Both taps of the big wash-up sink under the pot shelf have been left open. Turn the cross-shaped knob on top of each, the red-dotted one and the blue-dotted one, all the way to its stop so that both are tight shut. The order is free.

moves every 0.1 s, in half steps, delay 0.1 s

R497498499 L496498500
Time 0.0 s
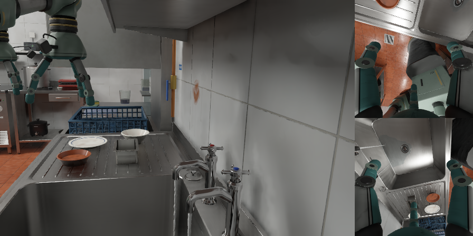C512 R437520410500600500417500556142t500418647i571541647m429541647e407490353 L360523467500600500583500445142t500582647i571459647m429459647e295489480

R505508493500496496500
R521526483499492489500
R543550470498486481500
R567570459496480473500
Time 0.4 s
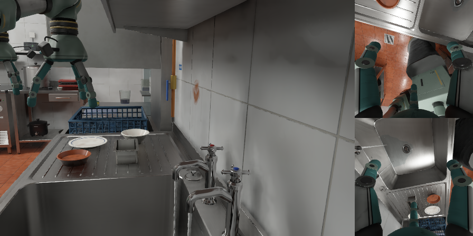C512 R440523408504600500415504553142t500418647i571541647m429541647e408492350 L360523468500600500583500445142t500582647i571459647m429459647e295489480

R585580455493474468500
R596580454493472463500
R601576456493470461500e540572450
R604568459494470461500 L496498500
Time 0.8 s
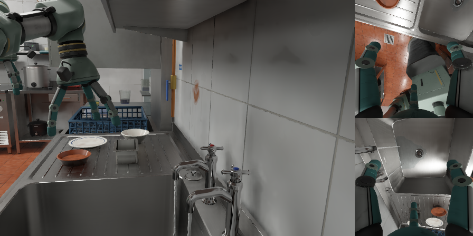C512 R455537401523597498411522540142t500418647i571541647m429541647e414502341 L360523467500600500583500445142t500582647i571459647m429459647e295489480

R608560462494470461500
R610552465494470461500
R611544469492470460500
R613536472492470460500
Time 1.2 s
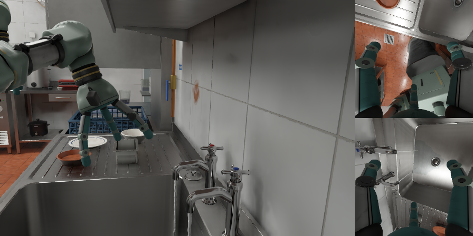C512 R474546395543590501412542524142t500418647i571541647m429541647e419513334 L360523467500600500583500445142t500582647i571459647m429459647e295489480

R613526477492470460500
R615518480494470461500e527572483
R617510484494470461500e527572487
R616504487494470461500
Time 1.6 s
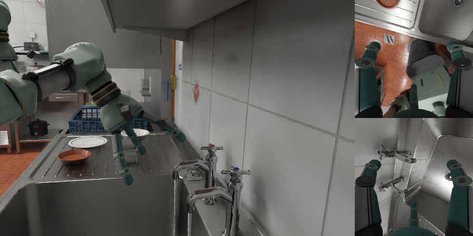C512 R493550392561579506421560507142t500418647i571541647m429541647e423524330 L360523467500600500583500445142t500582647i571459647m429459647e295489480

R616494491494470459500
R615486494494470459500
R607482496493472461500
R591480496493476468500
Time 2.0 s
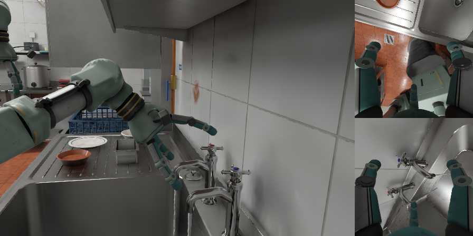C512 R513549391574565515435576492142t500418647i571541647m429541647e426532330 L360523467500600500583500445142t500582647i571459647m429459647e295489480

R564482498497484475500
R533486500
R511492499501496493500
hold
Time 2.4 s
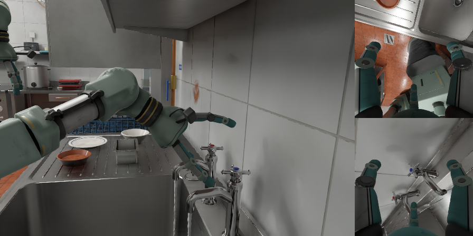C512 R521547391580557519444582487142t500418647i571541647m429541647e427534331 L360523467500600500583500445142t500582647i571459647m429459647e295489480

hold
hold
hold
hold
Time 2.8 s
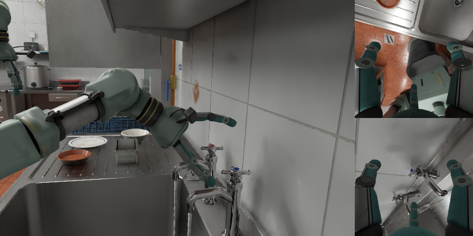C512 R522547391580557520444582487142t500418647i571541647m429541647e427534331 L360523467500600500583500445142t500582647i571459647m429459647e295489480

R495494498
R493492499
hold
hold
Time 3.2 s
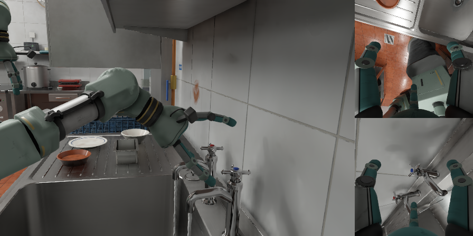C512 R521546391580557520444582487142t500418647i571541647m429541647e427534331 L360523467500600500583500445142t500582647i571459647m429459647e295489480

hold
Rt500503500
hold
Rt500523507
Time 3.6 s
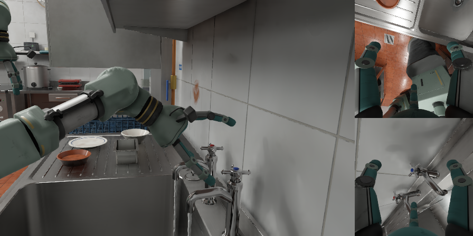C512 R521546391580557520444582487142t500422647i571541647m429541647e427534331 L360523467500600500583500445142t500582647i571459647m429459647e295489480

Rt500523506
Rt500523505
Rt500524502
Rt500524501
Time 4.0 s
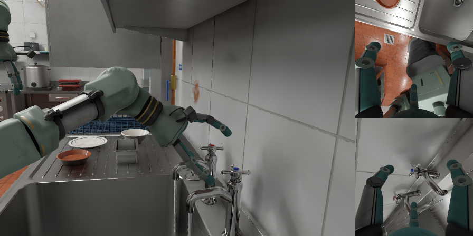C512 R521546391580557520444582487123t500455654i571541647m429541647e427534331 L360523467500600500583500445142t500582647i571459647m429459647e295489480

Rt500524499
Rt500523497
Rt500522495
Rt500516495
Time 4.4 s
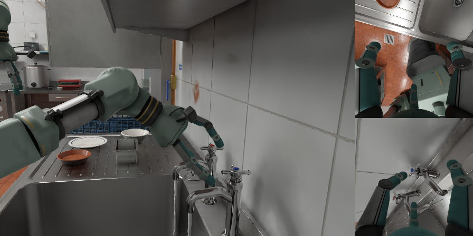C512 R521546391580557520444582487105t500482651i571541647m429541647e427534331 L360523467500600500583500445142t500582647i571459647m429459647e295489480

Rt500510495
Rt500505497
hold
R501506497
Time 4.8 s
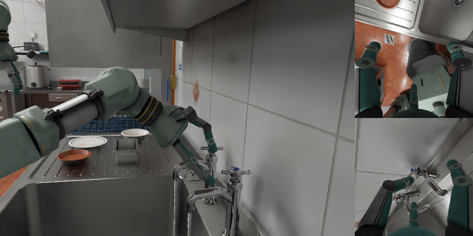C512 R521546391580557520444582487098t500492647i571541647m429541647e427534331 L360523467500600500583500445142t500582647i571459647m429459647e295489480

R508522494499500498500
R520542490500500496500
R531558490501500493500
R535564494501500493500
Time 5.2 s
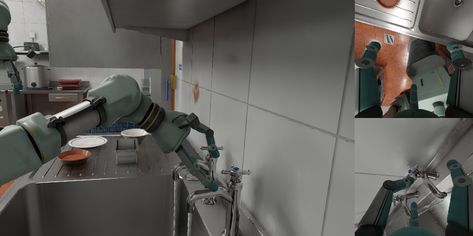C512 R525553390581556520446583487098t500492647i571541647m429541647e428538331 L360523467500600500583500445142t500582647i571459647m429459647e295489480

R534560501501502493500
R529550510
R527542518
R520530524501500497500
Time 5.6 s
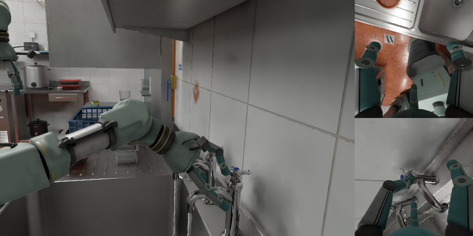C512 R531562392582553519448584487098t500492647i571541647m429541647e430540333 L360523467500600500583500445142t500582647i571459647m429459647e295489480

R514520520
R503508516
R494500512
R490496511
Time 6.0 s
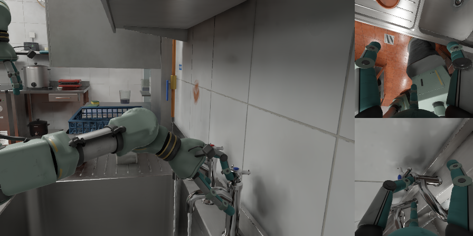C512 R532564395583553519449585488098t500492647i571541647m429541647e431538336 L360523467500600500583500445142t500582647i571459647m429459647e295489480

R489494514500502500500
R492496515500504500500
R494496520500508500500
R493494523500510500500
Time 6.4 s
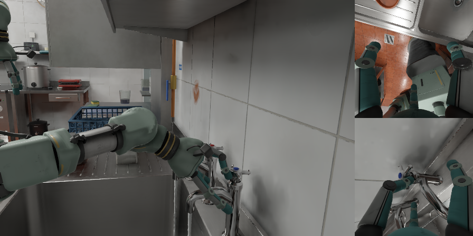C512 R532564395583553517448585489098t500492646i571541647m429541647e431536338 L360523467500600500583500444142t500582647i571459647m429459647e295489480

R495494527500512500500
R495494531499512498500
R497494535497510499500t500499501
R499494534497510499500t500497502
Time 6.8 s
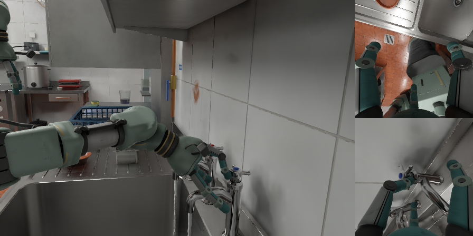C512 R532564397584553511447585494097t500494645i571541647m429541647e432532342 L360523467500600500583500445142t500582647i571459647m429459647e295489481

R500494533498510501500t500494503
R503494530500510500500t500491504
R506494526499510498500t500488505
R508492521499512498500t500485506 L499498498
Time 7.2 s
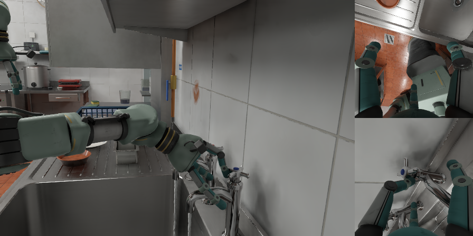C512 R533565401584553504447585498096t500495645i571541647m429541647e432529348 L360523467500600500583500445142t500582647i571459647m429459647e295489481

R510492520499512498500t500482506
R511492519499512498500t500479507
R514492520499512498500t500477508
R518490518t500475508
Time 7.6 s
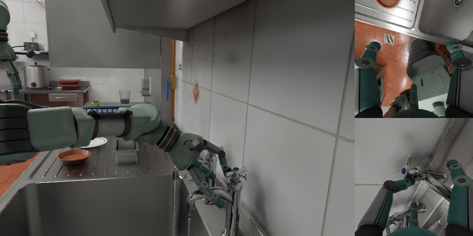C512 R533565402585553498447585501097t500494645i571541647m429541647e433527354 L360523467500600500583500445142t500582647i571459647m429459647e295489480

R520490515499506498500t500474509
R519490511
R515488508 L497498499
Rt500474508
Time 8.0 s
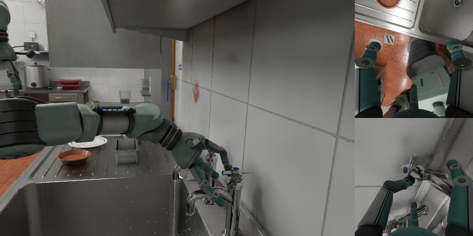C512 R535565403585553495447585503096t500495645i571541647m429541647e434527358 L360523467500600500583500445142t500582647i571459647m429459647e296489480

R514490506t500475508
hold
L501500502
R509490505
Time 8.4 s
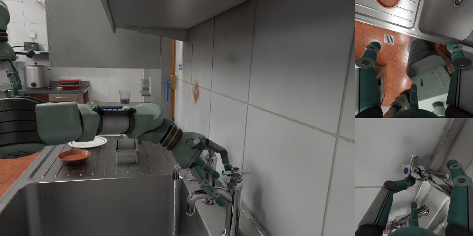C512 R535565403585553495447585503096t500496645i571541647m429541647e434527358 L360523467500600500583500445142t500582647i571459647m429459647e296489480

R488486503
R467480500t500473509e492494470
R451458504t500473509
R442434508499496498500t500478506
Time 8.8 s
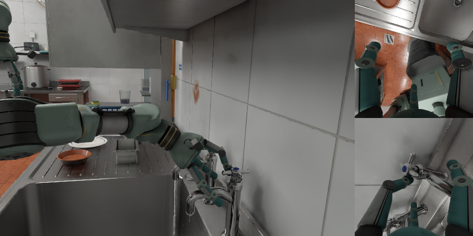C512 R531564403584554495446584502102t500486650i571541647m429541647e433526355 L362523468499600500583500445142t500582647i571459647m429459647e296489480

R440414522501488497500t500487503
R443426534499478498500t500499499
R453452554500470500500t500515495
R461470572500462500500t500515496
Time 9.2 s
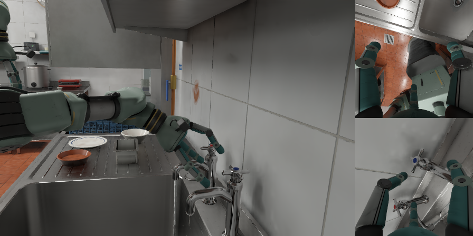C512 R523553409585553503447585497106t500481650i571541647m429541647e430521350 L360523467500600500583500445142t500582647i571459647m429459647e295488481

R470484590500458500500t500510497
R474496599500456500500t500505498
R481512600500456500500t500503499
R489528594500458500500
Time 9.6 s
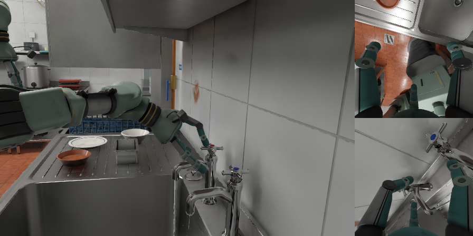C512 R519553426581553525450585483098t500492647i571541647m429541647e431522352 L360523467500600500583500445142t500582647i571459647m429459647e295489480

R501542571500462500500
R510548548502468499500
R519546531
R521540525502488499500
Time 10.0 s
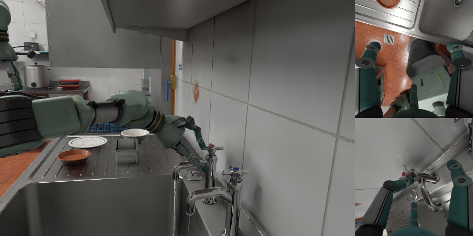C512 R521561435576553538453585476098t500492647i571541647m429541647e433526356 L360523467500600500583500445142t500582647i571459647m429459647e295489480

R518526523
R510514520500498500500
R499502516
R491498513
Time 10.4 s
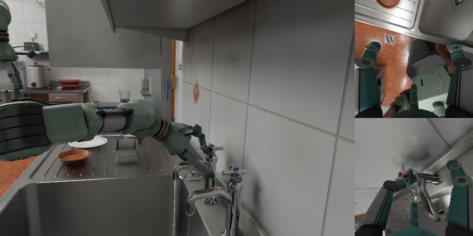C512 R523564438575553539453585475098t500492647i571541647m429541647e434527360 L360523467500600500583500445142t500582647i571459647m429459647e295489480

R490496511500502500500
R492496515500504500500
R494496520500508500500t500499500
R495496527500510500500t500498500
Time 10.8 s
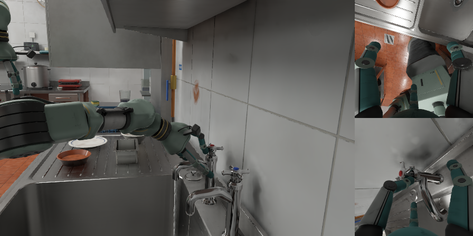C512 R523564439576553536452585477097t500494646i571541647m429541647e434527362 L360523467500600500583500444142t500582647i571459647m429459647e295489480

R495496531500512500500t500496501
R495496536499514498500t500494503
R495496536499514498500t500491505
R499496534499514498500t500488506
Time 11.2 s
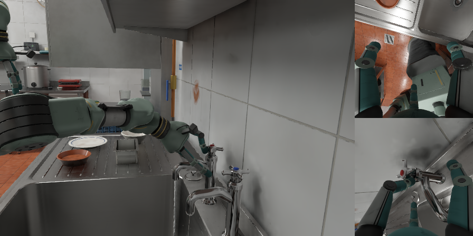C512 R523564442579553530450585481097t500494645i571541647m429541647e434525368 L360523467500600500583500445142t500582647i571459647m429459647e295489481

R503496530500514500500t500485507
R506494526500514500500t500483507
R510492520499514498500t500482507
R511492519499514498500t500481506
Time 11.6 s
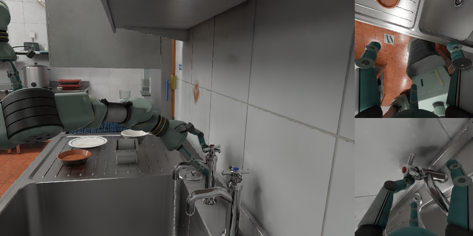C512 R524565445581554524449584485098t500493647i571541647m429541647e434524375 L360523467500600500583500445142t500582647i571459647m429459647e295489480

R513490518499514498500t500482505
R515490517499514498500t500482504
R516490515499510498500t500483504
R517490512
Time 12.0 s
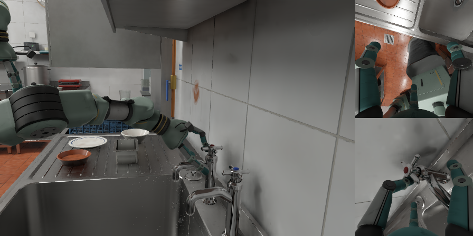C512 R526565447583553517448585489097t500494644i571541647m429541647e433523382 L360523467500600500583500445142t500582647i571459647m429459647e295489480

R513490509t500481508
Rt500482509
R510492506t500483509
Rt500481509
